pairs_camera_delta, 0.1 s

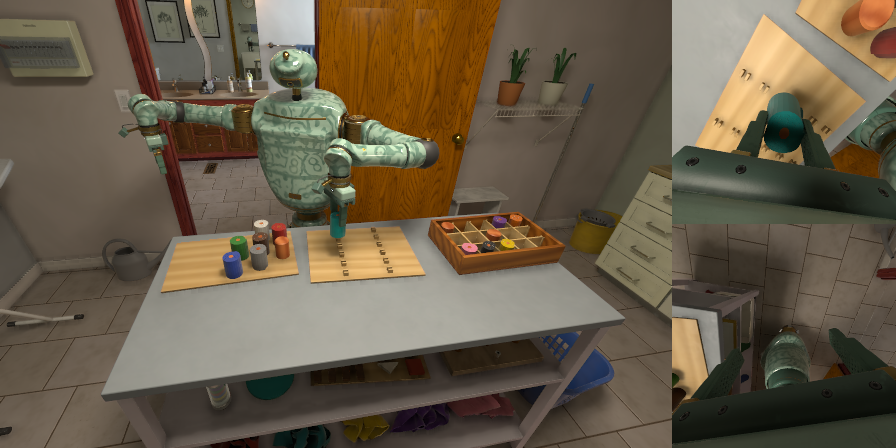R -667 -224 1193, -2 84 54, -53 -47 71, 110. L 7 -16 988, -2 85 53, -50 -47 73, 41. Base. Camera 1492, 2 -85 -53

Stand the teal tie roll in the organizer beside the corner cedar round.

R: position x=+1 y=+0 z=-1 rotation rx=+0.0 ry=-0.1 rz=+0.1 | L: position x=+1 y=+0 z=+0 rotation rx=+0.0 ry=-0.1 rz=+0.1 grip=-1 | base forward=-6 left=+36 turn_left=+3.6
